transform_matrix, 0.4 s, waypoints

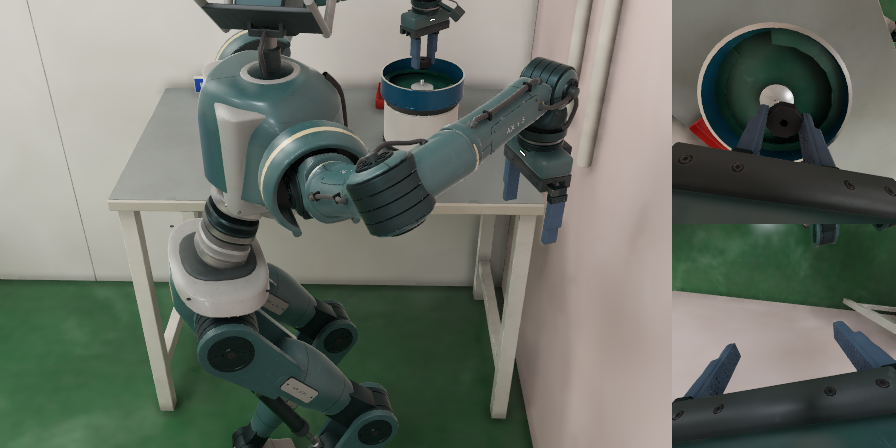R 331 -374 315, 0 0 -100, 0 100 0, 110. L 469 377 234, 0 0 -100, -94 -33 0, 36. Base. Camera -214 -1224 977, 23 79 -57, 96 -29 -2
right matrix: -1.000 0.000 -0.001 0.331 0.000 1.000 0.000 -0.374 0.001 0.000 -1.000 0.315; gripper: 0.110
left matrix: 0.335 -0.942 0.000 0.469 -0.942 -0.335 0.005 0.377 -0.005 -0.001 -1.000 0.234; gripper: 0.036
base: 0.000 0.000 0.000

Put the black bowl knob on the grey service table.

right matrix: -1.000 0.000 0.000 0.331 0.000 1.000 0.000 -0.374 0.000 0.000 -1.000 0.316
left matrix: 0.041 -0.999 -0.001 0.414 -0.999 -0.041 0.000 0.257 0.000 0.001 -1.000 0.219; gripper: 0.027
